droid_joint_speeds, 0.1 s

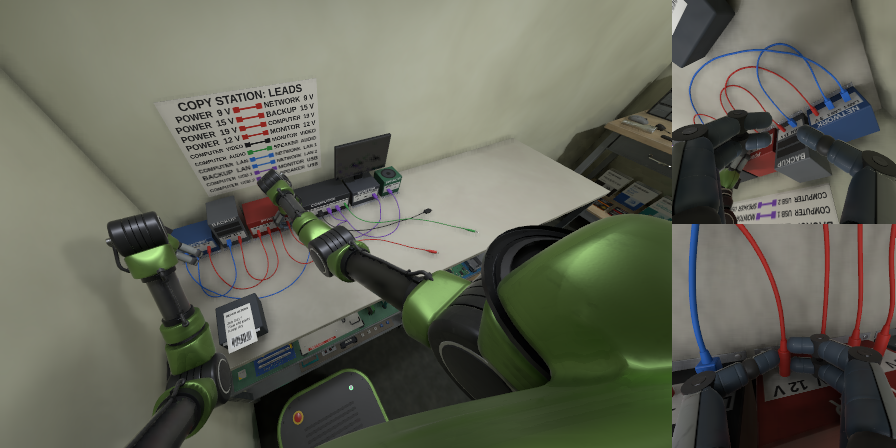R joints -13 50 44 -26 -99 -84, 720 -90 881, -3 24 -97, -5 97 24, 7, tips 0 -12 128, 12 11 130, -12 12 130. L joints -2 22 120 -20 -102 -137, 595 218 1040, 20 -19 -96, 69 73 0, 24, tips 0 21 130, 12 -20 130, -12 -20 131. Torso joints 600. Base. Head -24 50. Camera 105 -30 1601, 58 -26 -77, -41 -91 0

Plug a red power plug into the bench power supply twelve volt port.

[0.00, -0.01, 0.02, 0.00, -0.01, 0.00, 0.87, 0.000, -0.009, 0.002, 0.000, 0.016, 0.001, 0.000, 0.016, 0.001, -0.40, -0.33, 0.32, 0.19, 0.06, -0.53, 0.80, 0.000, 0.000, 0.000, 0.000, 0.000, 0.000, 0.000, 0.000, 0.000, 0.000, 0.000, 0.000, 0.00, 0.00, 0.00]
